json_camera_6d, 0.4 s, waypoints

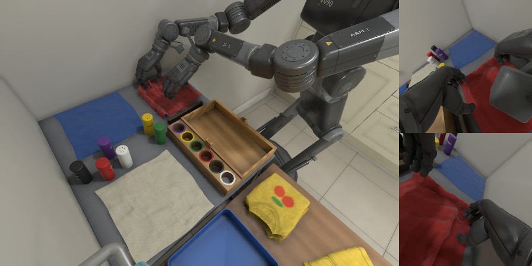R -208 -222 895, -9 63 77, -76 46 -46, 44, tips 15 17 124, 21 76 125, 4 77 125, -13 76 122, -28 79 109. L -93 -171 796, -15 52 84, 80 -44 41, 60, tips 15 -9 125, 21 -84 125, 4 -84 125, -13 -85 122, -27 -87 109. Base. Camera 608, 8 -62 -78
{"right": {"position": [-0.208, -0.222, 0.895], "rotation": [0.647, 0.627, -0.434, -0.757, 0.462, -0.461], "gripper": 0.044, "thumb": [0.015, 0.017, 0.124], "index": [0.021, 0.076, 0.125], "middle": [0.004, 0.077, 0.125], "ring": [-0.013, 0.076, 0.122], "little": [-0.028, 0.079, 0.109]}, "left": {"position": [-0.093, -0.171, 0.796], "rotation": [-0.578, -0.737, 0.350, 0.803, -0.436, 0.408], "gripper": 0.060, "thumb": [0.015, -0.009, 0.125], "index": [0.021, -0.084, 0.125], "middle": [0.004, -0.084, 0.125], "ring": [-0.013, -0.085, 0.122], "little": [-0.027, -0.087, 0.109]}, "base": [0.000, 0.000, 0.000]}

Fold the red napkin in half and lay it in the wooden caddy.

{"right": {"position": [-0.208, -0.221, 0.898], "rotation": [0.647, 0.627, -0.434, -0.757, 0.462, -0.461], "gripper": 0.052, "thumb": [0.015, 0.013, 0.124], "index": [0.021, 0.080, 0.125], "middle": [0.004, 0.081, 0.125], "ring": [-0.013, 0.080, 0.121], "little": [-0.028, 0.083, 0.109]}, "left": {"position": [-0.093, -0.171, 0.796], "rotation": [-0.578, -0.737, 0.350, 0.803, -0.436, 0.407], "gripper": 0.060, "thumb": [0.015, -0.009, 0.124], "index": [0.021, -0.085, 0.125], "middle": [0.004, -0.084, 0.125], "ring": [-0.013, -0.084, 0.122], "little": [-0.027, -0.087, 0.109]}, "base": [0.000, 0.000, 0.000]}
